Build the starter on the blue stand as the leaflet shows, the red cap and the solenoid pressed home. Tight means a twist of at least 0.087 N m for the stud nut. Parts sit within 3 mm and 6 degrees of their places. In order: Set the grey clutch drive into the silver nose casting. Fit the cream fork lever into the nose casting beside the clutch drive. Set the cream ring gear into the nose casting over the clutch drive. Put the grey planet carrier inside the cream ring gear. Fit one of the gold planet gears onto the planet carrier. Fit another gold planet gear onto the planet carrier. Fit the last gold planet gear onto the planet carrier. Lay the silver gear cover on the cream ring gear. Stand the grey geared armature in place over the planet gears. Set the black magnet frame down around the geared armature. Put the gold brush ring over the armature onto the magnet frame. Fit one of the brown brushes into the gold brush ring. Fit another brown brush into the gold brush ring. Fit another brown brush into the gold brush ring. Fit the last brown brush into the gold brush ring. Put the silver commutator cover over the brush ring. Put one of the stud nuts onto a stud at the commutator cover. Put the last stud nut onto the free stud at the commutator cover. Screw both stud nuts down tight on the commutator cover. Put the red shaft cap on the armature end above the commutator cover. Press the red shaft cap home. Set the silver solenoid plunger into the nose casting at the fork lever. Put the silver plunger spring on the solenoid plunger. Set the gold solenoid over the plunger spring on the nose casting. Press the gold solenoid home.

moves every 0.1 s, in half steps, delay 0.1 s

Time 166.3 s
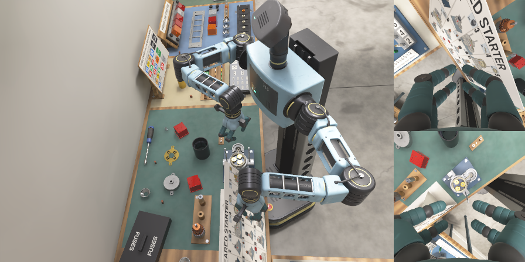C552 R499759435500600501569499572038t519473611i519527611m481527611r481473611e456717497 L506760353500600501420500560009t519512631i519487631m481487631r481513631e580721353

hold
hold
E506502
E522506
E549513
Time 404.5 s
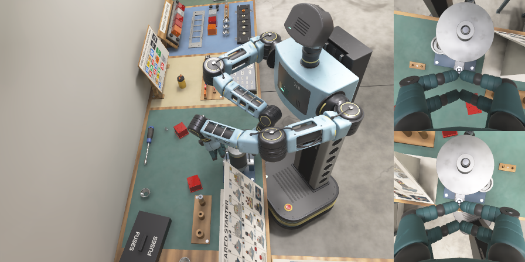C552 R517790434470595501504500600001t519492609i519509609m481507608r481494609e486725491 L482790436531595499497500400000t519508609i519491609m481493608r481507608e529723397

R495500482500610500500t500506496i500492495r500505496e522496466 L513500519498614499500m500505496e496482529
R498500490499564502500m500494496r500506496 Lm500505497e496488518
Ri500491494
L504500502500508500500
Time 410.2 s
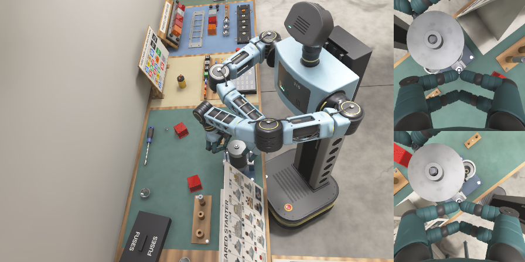C552 R515790431477595521568500573000t519492609i519508609m481505607r481494607e490726484 L483790439523595479432500427001t519508609i519491609m481494607r481505608e528719403

R507500508500450500500t500502499i500498499m500499499r500501499 L497500492500452500500t500499499i500502498m500501499r500499499
R510500516500404500500t500499500i500501500m500501500r500499500 L494500484500404500500t500501500i500499500m500499500r500501500
R511500523500366500500t500496500i500504500m500503500r500497500 L493500477500366500500t500504500i500496500m500497500r500503500
R510500527500356500500 L496498474500356500500m500497500r500503500
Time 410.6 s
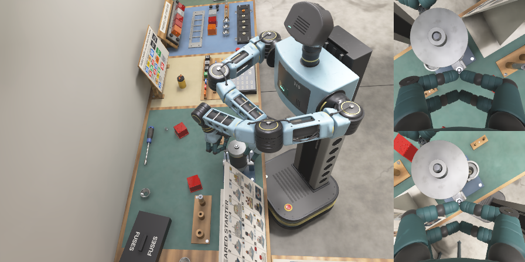C552 R516790431474595516552500585000t519492609i519508609m481506608r481493608e489725485 L482790438526595484447500415001t519508609i519491609m481493608r481506608e528720402

R506500520502392501500t500498500i500502500m500503500r500497500 L498500479501390498500i500498500r500503500
R505498513502436501500m500503501 L501498489501436498500m500498500r500503500
Rr500498501 L502498496m500498501r500502501
R503498503m500502501 Lr500502501
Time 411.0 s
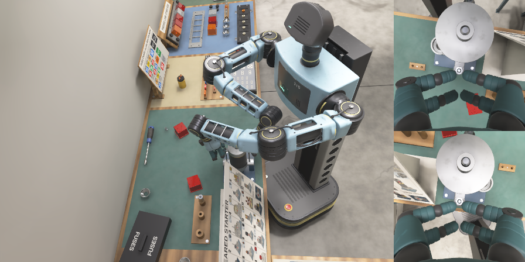C552 R517790434469595497491500600007t519488609i519511609m481509608r481490608e485721492 L482790435531595503509500400008t519512609i519488609m481490608r481509608e530722395

Rr500499501 Lt500499500
hold
R499500506500476500500t500505500i500495500m500496501r500504501 L503500495500474500500t500495500i500505500m500504501r500495500
R495500515498430499500 L506500487497428501500t500495500r500495500
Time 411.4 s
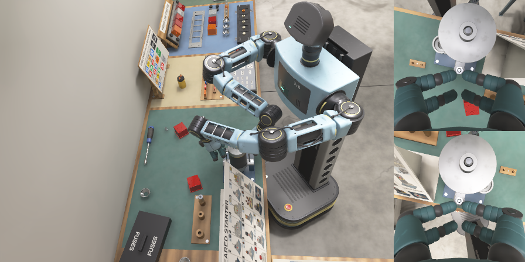C552 R517790435469595496487499599006t519489609i519511609m481511609r481489609e485721492 L482790435531595504512500401007t519511609i519488609m481489609r481511609e530722395

R496498514498438499500t500505500i500495500m500495500r500505500 L505500489497434501500t500495500i500505500m500505500r500495500
R499498502498502499500t500500499i500499500m500499500r500501500 L502498501498500499500t500499500i500501500m500501500r500499500
R503500488501578498500t500502498i500497497m500498498r500502498 L499500517500578500500t500498498i500504497m500502498r500498498
R502500477501630498500t500504496i500495495m500496496r500504496 L501500527500632500500t500497496i500506495m500504496r500496496
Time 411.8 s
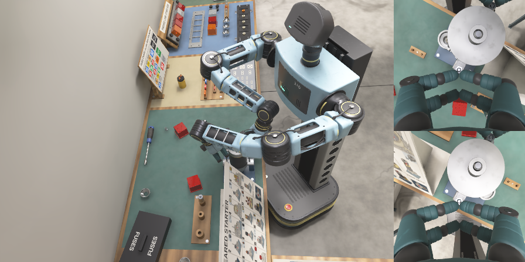C552 R516790435471595490468500595001t519491610i519508610m481507609r481493609e483720497 L482790434529595510533500405001t519508610i519491610m481493609r481507609e532721390

R499500473500652500500t500505497i500494496m500495496r500505496 L505500531500652500500t500495496i500507495m500506496r500495496
R495500473500658500500i500494496r500505496 L511500529500660500500r500495496
R492500479500634500500t500505497i500493496m500495497 L513500524500636500500i500508495m500506497r500495497
R495500487500586500500i500492494m500495496r500505496 L510500516500590500500t500494496i500509494m500506496r500494496
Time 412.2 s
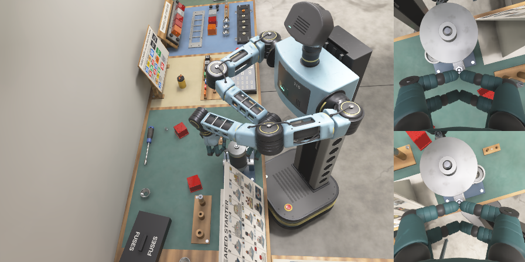C552 R516790432473595514546500589000t519492609i519508609m481506608r481494608e488724487 L482790438527595486455500410001t519508609i519491609m481494608r481506608e528721401

R499500493499542502500t500506496m500494496r500506496
hold
R503500499t500505497i500492495m500495497r500505497 Lt500495497i500508495r500495497
Rt500506496i500492494m500494496r500506496 Lt500494496i500509494r500494496
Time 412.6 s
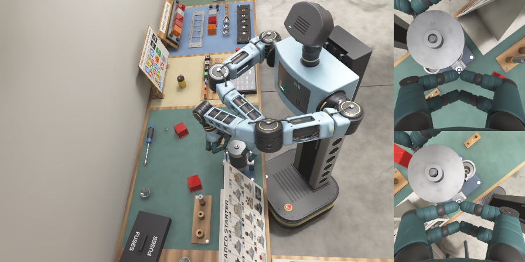C552 R515790431478595521569500572000t519492609i519508609m481506608r481494608e490726484 L483790439523595479432500427000t519508609i519491609m481494608r481506608e528720403

R504500502500490500500t500504497i500494496m500496497r500504497 L503500499500492500500t500496497i500507495m500505497r500495497
R507500508500450500500t500502499i500498499m500499499r500501499 L497500492500452500500t500498499i500502499m500502499r500498499
R512500517500402500500t500499500i500501500m500501500r500499500 L494500484500406500500t500501500i500499500m500499500r500501500
R511502523498364499500t500496500i500504500m500503500r500497500 L493500477500366500500t500504500i500496500m500497500r500503500
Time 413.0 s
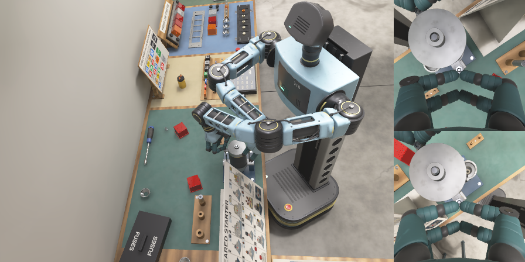C552 R515790431475595518560500580000t519492609i519508609m481506608r481494608e490726484 L482790439525595482441500419000t519508609i519491609m481494609r481506608e528720403

R510502527500356500500 L496500474500356500500m500497499r500503499
R505500522500392500500i500502500 L498498479498390499500
R505498513499436502500m500502500r500497500 Li500499500m500497500r500502500
Rm500502501r500497501 Lr500502501
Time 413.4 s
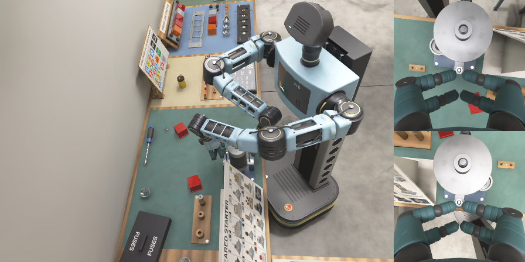C552 R516790434470595498495500600007t519488609i519512609m481509608r481491608e485722491 L482790435531595501506499400008t519512609i519488609m481491608r481509608e529722397

R503498503500492500500t500501500m500502501 Li500501500m500498501r500502501
hold
Lr500501501
R500500504502474501500t500505500i500495500m500495501r500504501 L504500495502474501500t500495500i500505500m500505501r500496501
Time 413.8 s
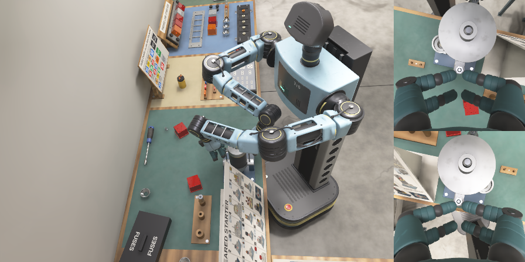C552 R517790435470595496488501599006t519489609i519511609m481511609r481489609e485722493 L482790435531595503512499401007t519512609i519488609m481489609r481511608e530722395

R499500513502428501500t500505500m500495500 L506500487502426501500i500505500
R499500513502436501500t500505500i500495500m500495500r500505500 L505500489502434501500t500495500i500505500m500505500r500495500
R504500502500500500500t500501500i500499500m500498500 L502498501502500501500t500500499i500501499m500501499r500499499
R504500486500578500500t500502498i500496497m500498498r500502498 L500500515502580501500t500498498i500504497m500502497r500498497
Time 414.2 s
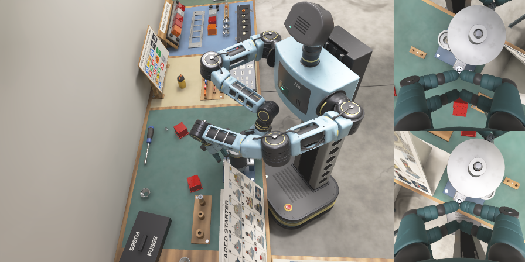C552 R516790436471595489463500593000t519492610i519509610m481507609r481493610e483720497 L482790434528595512538500407000t519508610i519491610m481493610r481507609e532722390

R504502478500630500500t500503496i500494495m500496496r500504496 L501500527500630500500i500504496m500503497r500497497
R499500473500654500500 L506500529499652502500t500497498i500505496m500504497r500496497
R495500473500660500500t500505497i500493495m500494496r500505496 L511500529499658502500t500496498i500506496r500496498
R493500477499634502500t500506497i500492495r500506496 L513500524499636502500m500504497r500496497
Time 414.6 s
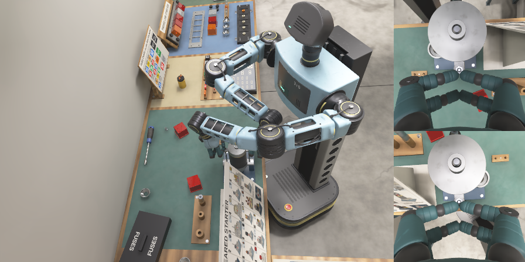C552 R516790433471595508525499597000t519492609i519508609m481506608r481494608e487724489 L482790437529595493476501403001t519508609i519491609m481494608r481506608e529722398

R495500487499588502500m500494496 L510500516500590500500t500496497i500507495m500505497r500495497
Ri500491494m500494496 L507500508t500495497i500508495
R501500498500514500500t500506496r500506496 Li500509494m500506496r500494496
hold
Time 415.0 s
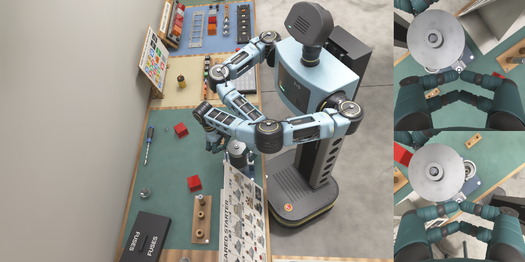C552 R515790431477595522568500573000t519492609i519508610m481505608r481494608e490727484 L483790439523595480432500426000t519508609i519491609m481494608r481506608e528721402

hold
hold
R507500508500452500500t500505497i500493495m500495497r500505497 L497500492500452500500t500496497i500507495m500505497r500496497
R512502517500404500500t500502499i500498498m500498499r500502499 L494500484500402500500t500499499i500502499m500502499r500499499e501508487
R513502524500362500500t500499500i500501500m500501500r500499500 L494500475500362500500t500501500i500499500m500499500r500501500
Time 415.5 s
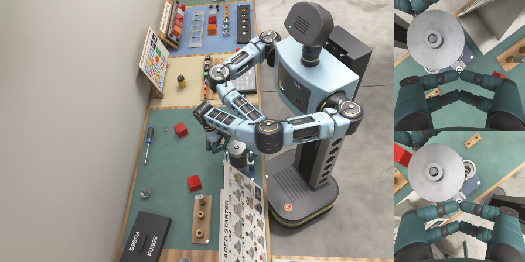C552 R515790431477595521565499576000t519492609i519508610m481505608r481494608e490727484 L483790439523595481435500424000t519508609i519492609m481494608r481506608e528721402

R510500527500354500500t500496500i500503500m500503500r500497500 L495500473499354497500t500504500i500496500m500497500r500503500
R507500523500390500500i500504500m500503499r500497499 L498500479499390497500m500497500
R505500513500436500500 L501498489501436498500t500502500
Ri500501500m500503500r500498500 L502498496500474500500i500499500m500497500r500502500
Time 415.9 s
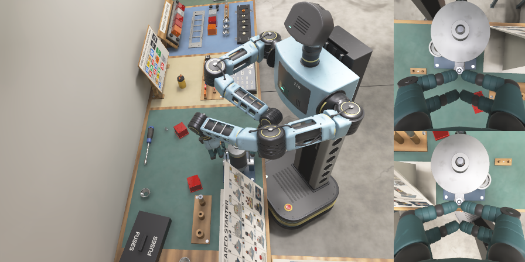C552 R517790434469595500499500600005t519489609i519510609m481508608r481491608e486723491 L482790436531595501501500400006t519511609i519489609m481492608r481508608e529722397

Rm500503501 Lr500502501
R502498501 Lm500498501r500502501
Rr500499501
Rt500501500
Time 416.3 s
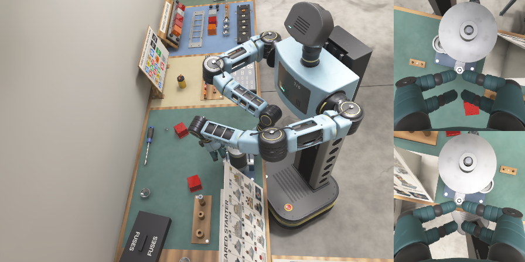C552 R517790435469595497488500599007t519488610i519512609m481511608r481490608e485722492 L482790435530595504513500401007t519511609i519488609m481489609r481510608e530722395

R499500506500474500500t500505500i500495500m500496501r500504501 L504498495500474500500t500495500i500505500m500505500r500496501
R495500515500428500500 L506498487498430499500
R496498514500434500500t500505499i500495499m500495500r500505500 L506498487498436499500t500495500i500505500m500505500r500495500
R501498503500500500500t500501499i500499499m500499500r500501500e498494504 L502498501500502500500t500499500m500502500
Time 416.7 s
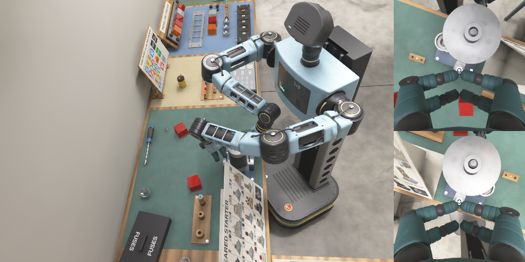C552 R516790435471595491469500595001t519491610i519509610m481508609r481492609e484722495 L482790434529595510531500405001t519508610i519491610m481493609r481508609e531722393

R504498486500578500500t500503497i500496497m500498498r500502498 L500500515500580500500t500498498i500504497m500502498r500498498
R504500478500630500500t500505496i500493495m500495496r500505496 L501500527500632500500t500496496i500507494m500505495r500495495
R499500473500652500500t500506495i500492494m500493494r500507494 L506500529500652500500t500495495i500509493m500507494r500493494
R495500473500658500500r500506495 L511498529500658500500
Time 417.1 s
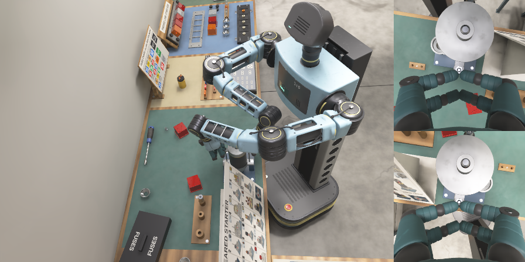C552 R516790434470595502504500600001t519491610i519509610m481506608r481494608e485722492 L482790436531595499496500400001t519508609i519491610m481494608r481506608e530722396

R492500479499634502500 L513498524500634500500
R495500487499586502500m500495496 L510498516500590500500
R499500493499542502500
hold
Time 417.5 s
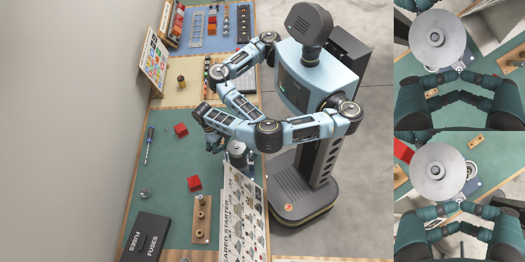C552 R515790431477595521566499575001t519491609i519509610m481506607r481494607e490726484 L483790439524595480435500424001t519508609i519491610m481495608r481506608e528721403

hold
hold
R507500508500450500500t500504497i500493495m500496497r500504497 L497498492500452500500t500496497i500506495m500504497r500496497
R512500517500402500500t500502499i500498498m500499499r500501499 L494498484500402500500t500499499i500502498m500501499r500499499
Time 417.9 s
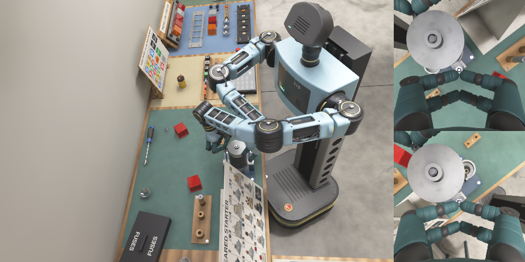C552 R515790431478595521568500573001t519491609i519509610m481506607r481494607e490727484 L483790439523595479432500427001t519508609i519491609m481495608r481506608e528720403

R513500524500360500500t500499500i500501500m500501500r500499500 L494498475498362499500t500501500i500499500m500499500r500501500
R510500527500354500500t500497500i500503500m500503500r500497500 L496500474498354499500t500504500i500496500m500497500r500503500
R505498522500390500500 L498500479498392499500m500497500
R502498514500436500500 L499500488500436500500t500502500i500498500m500497500r500503500
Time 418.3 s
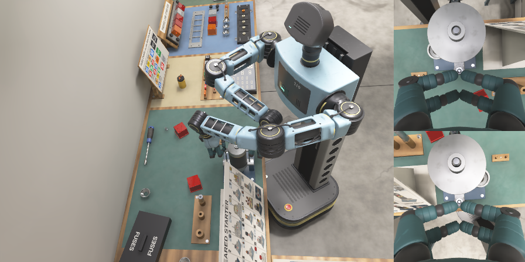C552 R516790434469595502506500600004t519490609i519510609m481508608r481492608e487723489 L482790436531595498494500400004t519510609i519490609m481492608r481508608e529722399

Rm500502500r500498500 Lm500497501
Rm500502501r500497501 L503498499r500502501
Rm500502501
hold
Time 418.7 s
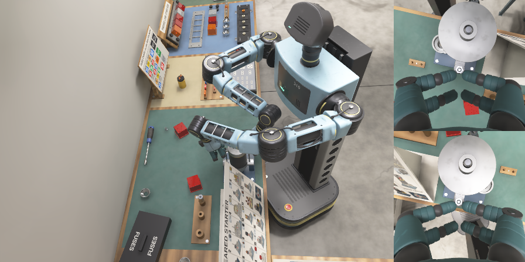C552 R516790435470595496487500599007t519488609i519512610m481510608r481490608e485722493 L482790435530595504512500401007t519511609i519488609m481490609r481510609e530722395

Rr500499501
R502500505500474500500t500505500i500495500m500496501r500504501 L503500497500476500500t500495500i500505499m500505500r500495500
R499500513500428500500 L507500490500428500500
R499500511500436500500t500505499i500495499m500495500r500505500 L507498490501436498500t500495500i500505500r500495500
R502500501500502500500t500501500m500498500 L504498502501500498500t500499500i500501500r500498500
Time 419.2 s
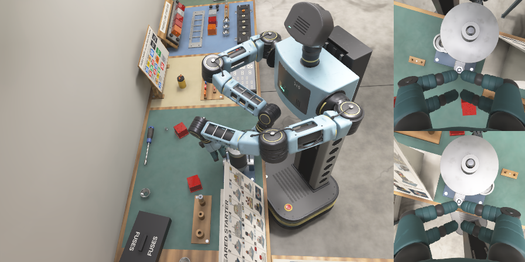C552 R516790435470595493476500597001t519491610i519509610m481508609r481491609e484721495 L482790435530595507524500403001t519509609i519491609m481492609r481508609e531722393

R506500487500580500500t500502498i500496497m500498498r500502498 L499500517500580500500t500498498i500503497m500502498r500498498
R505500476500632500500t500504496i500493494m500495495r500505495 L501500527500630500500t500496496i500506495m500505496r500495496
R499500473500652500500t500506495i500491493m500493494r500506494 L506500531500652500500t500495495i500508493m500507494r500493494
R495500473500658500500m500494495 L511500529500660500500i500508494
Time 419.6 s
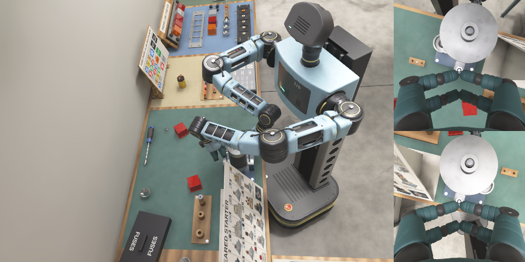C552 R517790434470595498494500600001t519492609i519508609m481506608r481493608e485723492 L482790435531595502507500400001t519508609i519491609m481494608r481506609e530723396

R493500477499632502500i500492494 L512498526500636500500
R495500487499586502500 L510498516500590500500
Le497490512
hold
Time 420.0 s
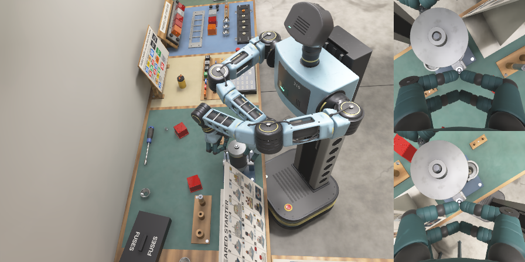C552 R515790431476595520564500577000t519492609i519508609m481506607r481494607e490727484 L483790439524595480437500422001t519508609i519491609m481494608r481506608e528721402

Lt500496497i500506496m500503497r500497497
R504500500500500500500 Lt500498499i500503498m500501499r500499499
Lt500497498i500504497m500502498r500498498
Lt500498499m500502499r500498499
R505500503500490500500t500504497i500494495m500496497r500504497 L503498499500492500500i500503498m500501499r500499499
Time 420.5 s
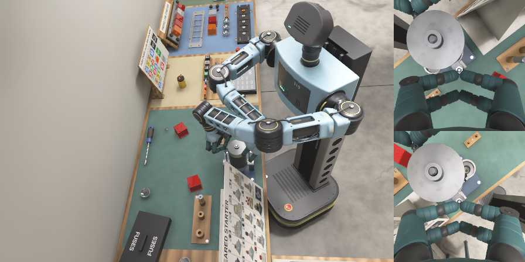C552 R515790431478595521569500572000t519492609i519508609m481506607r481494607e490727484 L483790439523595479432500427001t519508609i519491609m481494608r481506608e528720403

R509500509500450500500t500501499i500498498m500499499r500501499 L499498493500452500500t500499500i500501500m500501500
R512500517500402500500t500499500i500501500m500501500r500499500 L494498484500406500500t500501500i500499500m500499500r500501500
R513500524500364500500t500497500i500503500m500503500r500497500 L493498477498368499500t500503500i500497500m500497500r500503500
R510500527499356502500t500497500 L496500474498356499500
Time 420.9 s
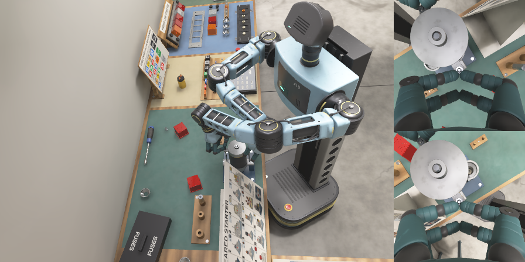C552 R516790432473595514545500589001t519491609i519509609m481507608r481493608e488725487 L482790438528595487455500411001t519509609i519491609m481493608r481507608e528721401

R505500522499390502500m500503500r500498500 L498500481498390499500m500497500r500503500
Rm500503501r500498501
Rr500498501 L502498496m500498501r500502501
Rm500502501r500498501
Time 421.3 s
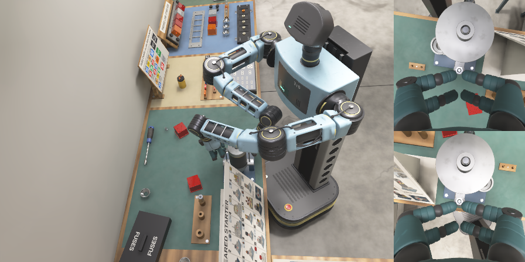C552 R517790434469595497491501600006t519489609i519511609m481509608r481491608e485722492 L482790435531595502509500400006t519511609i519489609m481490608r481510608e530722396

L503498499500498500500
Rr500499501
hold
R500498504502474501500t500505500i500495500m500496500r500504500 L504500495500474500500t500495500i500505500m500505500r500495500
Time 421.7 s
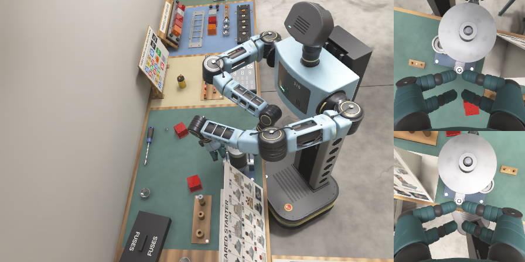C552 R517790434469595496488500599006t519489609i519511609m481511609r481489609e485722493 L482790435531595503512500401007t519511609i519489609m481489609r481511609e530722395

R496498514503426499500r500505500 L506500487500428500500
R497498512503434499500t500505500i500495500m500495500r500505500 L506498487500434500500t500495500i500505500r500495500
R502498501500500500500t500499500i500500499m500495500r500505500 L502498501502500501500t500499500i500501500r500498500
R504500486500578500500t500501499i500498498m500499499r500501499 L500500515502578501500t500498498i500504497m500502498r500498498
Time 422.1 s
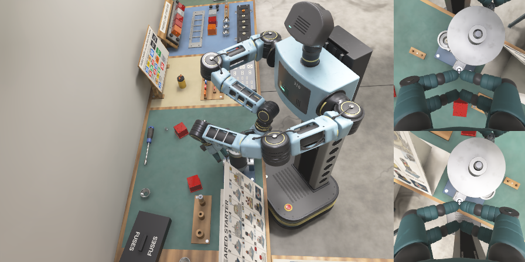C552 R516790436472595489461499592000t519492610i519509610m481507609r481493609e483721497 L482790434529595512539500408000t519508610i519491610m481493609r481507609e531722391

R504500478500630500500t500503497i500495496m500497497r500503497 L499500526502630501500t500496496i500507494m500505496r500495495
R499500473500650500500t500505496i500492494m500494494r500506494 L504500530499652502500t500495495i500509493m500507494r500493494
R495500473501658503500 L511500529499658502500
R492500479501632503500t500506496i500491494 L512500526499634502500
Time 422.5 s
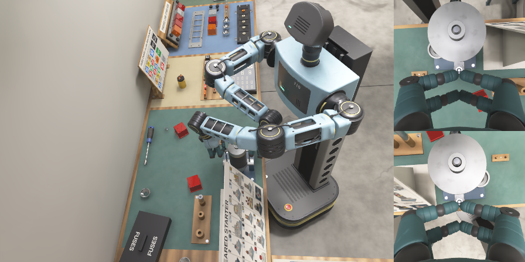C552 R516790433471595508525499597001t519492609i519509609m481506608r481494608e487724489 L482790437530595493475500403000t519508609i519491609m481494608r481506608e529722398

R495498487501586503500 L510500516500588500500t500495496m500505496
R498498495499542502500 Li500508494
hold
hold
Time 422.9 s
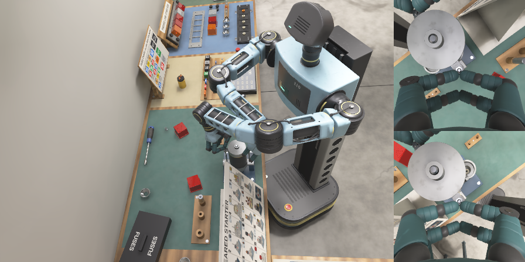C552 R515790431477595522567499574000t519492609i519509609m481506607r481494607e490728484 L483790439523595480433500426000t519508609i519491609m481494607r481506608e528721402

hold
R507500508498450499500t500504497i500494495m500496497r500504497 L497500492500452500500t500496497i500506495m500504497r500496497
R512500517498402499500t500501499i500498498m500499499r500501499 L493500486500404500500t500499499i500502498m500501499r500499499
R511500525500362500500t500499500i500501500m500501500r500499500 L493500477498362499500t500501500i500499500m500499500r500501500
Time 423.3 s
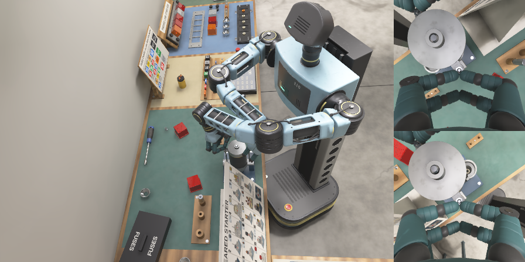C552 R516790431475595519560499580000t519492609i519508609m481506607r481494608e490727484 L483790439525595482440500420000t519508609i519491609m481494608r481506608e528721402

R509498528500356500500t500496500i500504500m500503500r500497500 L495500473499354497500t500504500i500496500m500497500r500503500
R505498522502390501500 L498498479499390497500m500497500r500503500
Ri500502500m500502500r500497500 Lt500502500i500498500r500503500
Rm500502501r500497501 L502498496500474500500m500498500r500503500
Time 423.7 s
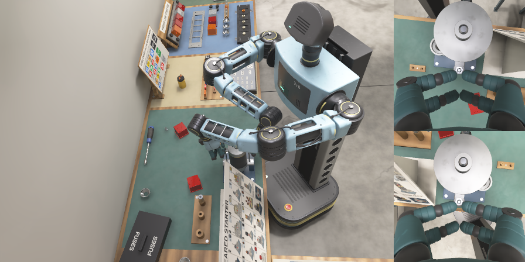C552 R517790434469595498494500600007t519489609i519512609m481509607r481492608e486723491 L482790435531595502506500400007t519511609i519488609m481491608r481509608e529723396

Rm500502501 Lm500498501r500502501
Rm500502501
Lr500501501
Rm500501501
R499500506498474499500t500505500i500495500m500496501r500504501 L504500495500476500500t500495500i500505500m500504500r500495500
